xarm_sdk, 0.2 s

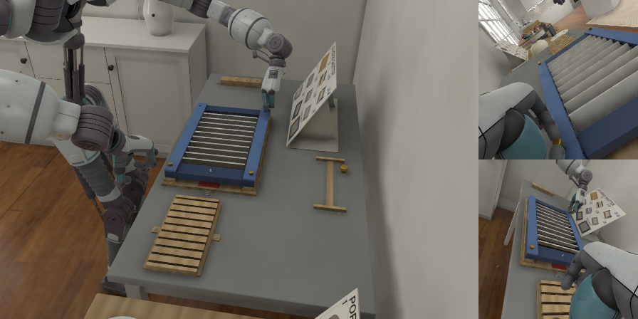R 336 -452 991, 0 0 -100, 47 88 0, 29, tips 24 24 134, 24 93 136, 9 55 93. L 625 192 866, 0 -8 -100, 1 100 -8, 1, tips 25 -42 132, 27 -70 135, 9 -56 78. Base. Camera 757 -1329 1736, -13 80 -59, 99 16 0
right.set_servo_cartesian([336.4, -452.4, 991.2, -179.9, -0.2, 151.8])
right.set_gripper_position(210)
right.move_thumb(23.9, 23.8, 133.7)
right.move_index(24.4, 92.6, 135.5)
right.move_middle(8.6, 54.6, 93.0)
left.set_servo_cartesian([624.8, 191.7, 865.9, -175.4, 0.2, 179.7])
left.set_gripper_position(10)
left.move_thumb(24.8, -41.6, 132.1)
left.move_index(27.2, -70.4, 134.8)
left.move_middle(8.7, -56.3, 78.1)
base.move(0.0, 0.0, 0.0)

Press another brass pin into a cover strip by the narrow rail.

right.set_servo_cartesian([336.7, -452.1, 991.4, -179.8, -0.1, 151.8])
right.set_gripper_position(211)
right.move_thumb(24.0, 23.9, 133.7)
right.move_index(24.5, 93.6, 135.5)
right.move_middle(8.6, 54.4, 92.3)
left.set_servo_cartesian([624.8, 191.8, 865.9, -175.5, 0.2, 179.7])
left.set_gripper_position(0)
left.move_thumb(25.8, -51.5, 128.1)
left.move_index(29.2, -60.5, 130.6)
left.move_middle(8.7, -56.3, 78.0)
